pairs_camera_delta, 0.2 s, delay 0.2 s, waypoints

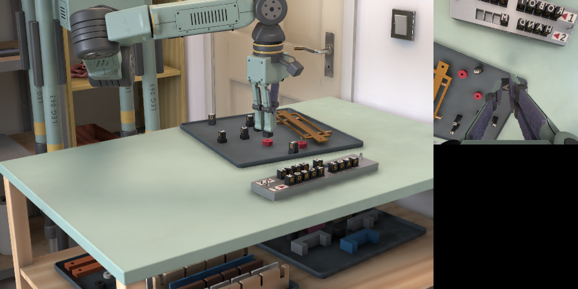R 111 -50 1564, 2 95 32, -68 25 -69, 12. Base. Camera 534, -2 -95 -31

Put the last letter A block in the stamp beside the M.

position x=+47 y=+10 z=-30 rotation rx=+0.3 ry=+40.9 rz=+13.4 grip=-4 | base forward=+0 left=+0 turn_left=+0.0
